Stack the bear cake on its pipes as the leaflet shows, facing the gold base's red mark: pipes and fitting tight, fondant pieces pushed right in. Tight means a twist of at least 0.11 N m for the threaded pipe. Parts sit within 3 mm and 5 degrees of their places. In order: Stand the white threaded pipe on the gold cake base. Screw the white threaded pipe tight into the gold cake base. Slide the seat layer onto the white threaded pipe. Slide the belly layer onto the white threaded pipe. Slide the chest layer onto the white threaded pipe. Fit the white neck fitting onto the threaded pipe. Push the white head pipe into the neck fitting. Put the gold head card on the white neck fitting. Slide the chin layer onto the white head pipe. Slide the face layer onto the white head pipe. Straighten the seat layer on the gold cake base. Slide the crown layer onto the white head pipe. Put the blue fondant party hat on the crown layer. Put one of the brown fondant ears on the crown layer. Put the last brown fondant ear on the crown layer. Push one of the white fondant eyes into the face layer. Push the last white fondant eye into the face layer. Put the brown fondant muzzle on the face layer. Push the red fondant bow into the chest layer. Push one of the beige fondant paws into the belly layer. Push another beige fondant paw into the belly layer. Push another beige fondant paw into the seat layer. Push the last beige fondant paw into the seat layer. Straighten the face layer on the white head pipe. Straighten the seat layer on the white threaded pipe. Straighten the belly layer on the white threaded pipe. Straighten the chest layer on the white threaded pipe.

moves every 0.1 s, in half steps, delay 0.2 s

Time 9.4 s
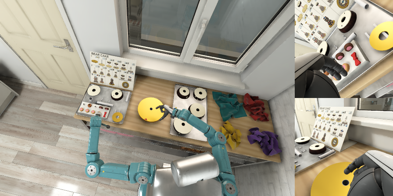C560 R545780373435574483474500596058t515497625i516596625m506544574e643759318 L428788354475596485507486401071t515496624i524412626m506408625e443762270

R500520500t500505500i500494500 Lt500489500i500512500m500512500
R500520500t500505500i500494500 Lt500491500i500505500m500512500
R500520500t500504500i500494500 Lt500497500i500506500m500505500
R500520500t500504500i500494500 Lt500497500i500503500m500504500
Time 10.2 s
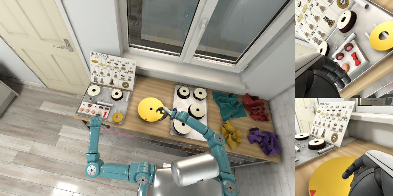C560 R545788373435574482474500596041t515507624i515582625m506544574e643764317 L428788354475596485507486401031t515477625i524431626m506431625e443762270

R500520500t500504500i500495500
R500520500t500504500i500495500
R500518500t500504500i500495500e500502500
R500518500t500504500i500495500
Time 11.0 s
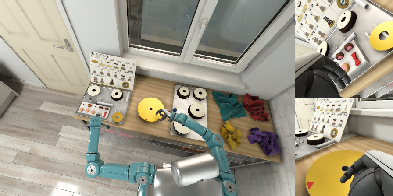C560 R545797373435574483474500596026t515516624i516570625m506544574e643768316 L428788354475596485507486401028t515475624i524432625m507432625e443762270

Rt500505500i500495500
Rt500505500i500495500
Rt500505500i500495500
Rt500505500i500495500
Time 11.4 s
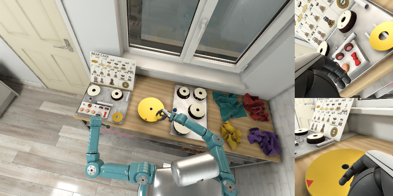C560 R545798373435574483474500596017t515522625i516564626m506544574e643768316 L428788354475596485507486401028t515475624i524432625m507432625e443762270

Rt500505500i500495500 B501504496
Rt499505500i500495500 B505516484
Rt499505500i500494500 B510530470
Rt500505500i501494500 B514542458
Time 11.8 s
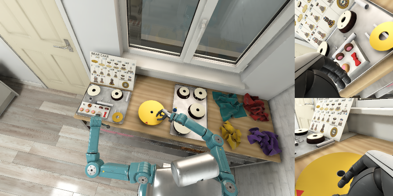C560 R546798373435574483475499597007t516529625i516558626m506544574e643768316 L428788356475596485506486401028t515475624i524432625m507432625e441762274

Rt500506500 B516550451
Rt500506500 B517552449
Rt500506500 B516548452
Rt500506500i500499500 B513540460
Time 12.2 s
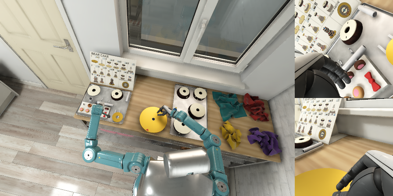C560 R547798384434574491486500599000t515534625i517552626m506544574e638768315 L428788380474596488494486401028t515475624i524432625m507432625e433762295

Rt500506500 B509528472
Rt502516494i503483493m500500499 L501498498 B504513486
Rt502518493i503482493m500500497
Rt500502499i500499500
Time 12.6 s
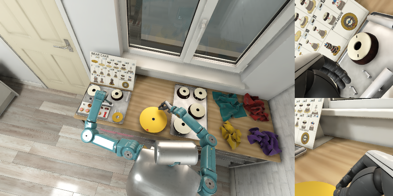C560 R550798396433574499498500600000t515539625i517552626m506544574e631768316 L431788406473596491482486403028t515475624i524432625m507432625e426761321

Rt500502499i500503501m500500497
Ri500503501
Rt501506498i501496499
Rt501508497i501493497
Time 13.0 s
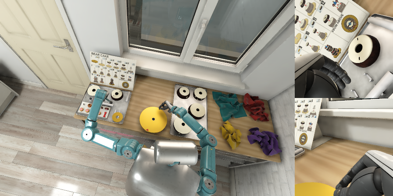C560 R551798395433574499499500600000t514539625i517551626m506544571e631768316 L432788407472596492481486403028t515475624i524432625m507432625e426761322

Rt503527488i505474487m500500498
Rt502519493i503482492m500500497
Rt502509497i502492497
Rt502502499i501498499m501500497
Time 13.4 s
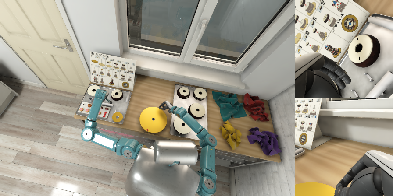C560 R551798396433574499499500600000t513542624i517550625m506544569e631768316 L432788407472596492481486403028t515475624i524432625m507432625e426762322

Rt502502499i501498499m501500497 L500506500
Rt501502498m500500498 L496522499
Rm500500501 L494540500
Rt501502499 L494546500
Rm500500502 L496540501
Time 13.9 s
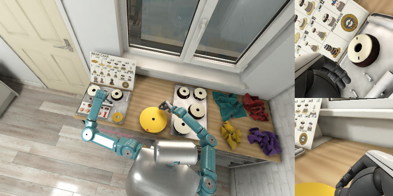C560 R551798396433574499499500600000t514541624i518552625m507544565e631768316 L432790407472596492481486403028t515475624i524432625m507432625e426762322

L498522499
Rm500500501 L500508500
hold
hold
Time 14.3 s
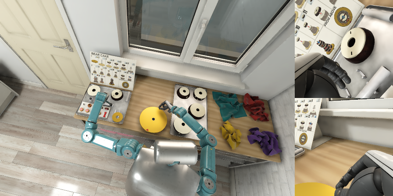C560 R551798396433574499499500600000t514540623i518552625m506544567e631768316 L431798407472596491481486403028t515475624i524432625m507432625e426765320

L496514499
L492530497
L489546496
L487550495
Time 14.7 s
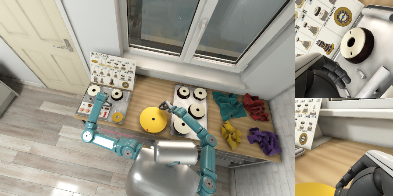C560 R551798396433574499499500600000t514540623i518552625m507544568e631768316 L431800407472596492481486403028t515475624i524432625m507432625e426766319

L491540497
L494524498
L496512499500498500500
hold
